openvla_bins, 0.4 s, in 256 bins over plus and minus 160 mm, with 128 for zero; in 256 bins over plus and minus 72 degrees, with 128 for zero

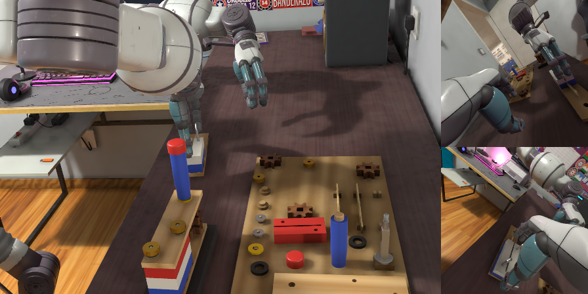R -71 -23 1264, 12 88 45, 5 -46 89, 108, tips 21 -6 153, 34 122 154, 9 122 154. L 85 -120 1377, 18 98 4, -13 -2 99, 60, tips 21 -18 154, 30 -99 155, 6 -99 154. Base. Camera 634, -10 -88 -46

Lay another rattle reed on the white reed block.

132 106 111 128 131 130 184 128 138 128 128 118 128 128 117 128 128 128 128 128 128 128 129 128 128 128 128 128 128 128 128 128 128 128 128
